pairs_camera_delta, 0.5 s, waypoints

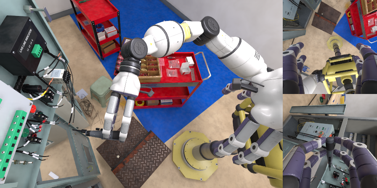R -99 152 559, -21 98 -8, 8 -7 -99, 23, tips 30 -24 234, 29 25 234, -29 25 234, -29 -25 234. L 308 92 491, -7 46 89, 36 -82 45, 202, tips 29 117 235, 29 -117 235, -29 -117 235, -29 117 235. Camera 1960, 7 -45 -89

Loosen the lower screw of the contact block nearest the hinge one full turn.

R: position x=-65 y=+33 z=-42 rotation rx=-1.2 ry=-0.1 rz=+1.3 grip=-15 thumb thumb_x=+0 thumb_y=+22 thumb_z=-9 index index_x=+0 index_y=-31 index_z=-14 middle middle_x=+0 middle_y=-32 middle_z=-14 ring ring_x=+0 ring_y=+32 ring_z=-14 | L: position x=+0 y=+0 z=+0 rotation rx=+0.2 ry=+0.0 rz=+0.0
